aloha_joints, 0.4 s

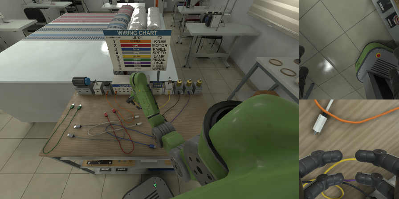R joints 4 13 31 74 127 142 104, 580 -217 59, 14 4 -99, 94 31 14, 16, tips 19 -16 131, 18 16 131, -18 16 131, -18 -16 131. L joints 54 -20 59 73 60 -148 118, 299 500 26, 0 0 -100, 38 -93 0, 126, tips 18 74 147, 18 -74 147, -18 -74 147, -18 74 147. Torso joints 722. Base. Head -30 50. Camera 100 -38 715, 56 -32 -76, -50 -87 0
[0.944, -0.352, 1.038, 1.282, 1.048, -2.585, 2.066, 1.00, 0.018, 0.074, 0.147, 0.018, -0.074, 0.147, -0.018, -0.074, 0.147, -0.018, 0.074, 0.147, 0.063, 0.218, 0.542, 1.298, 2.219, 2.484, 1.811, 0.13, 0.019, -0.016, 0.131, 0.018, 0.016, 0.131, -0.018, 0.016, 0.131, -0.018, -0.016, 0.131, 0.722, 0.000, 0.000, 0.000, -0.524, 0.868]

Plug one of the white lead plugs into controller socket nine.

[0.944, -0.352, 1.038, 1.282, 1.049, -2.585, 2.066, 1.00, 0.018, 0.074, 0.147, 0.018, -0.074, 0.147, -0.018, -0.074, 0.147, -0.018, 0.074, 0.147, -0.067, 0.175, 0.558, 1.320, 1.981, 2.699, 2.233, 0.12, 0.019, -0.016, 0.131, 0.018, 0.016, 0.131, -0.018, 0.016, 0.131, -0.018, -0.016, 0.131, 0.722, 0.000, 0.000, 0.000, -0.523, 0.868]
